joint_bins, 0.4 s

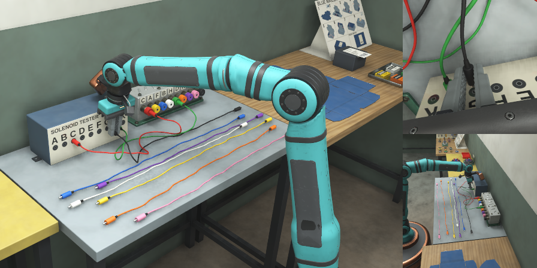R joints -2 9 93 -3 68 17, 781 15 65, 16 -4 -99, 24 97 0, 12. Camera -126 1131 865, 41 -77 -49, -86 -50 6

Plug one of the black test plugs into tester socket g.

129 131 124 128 129 129 1
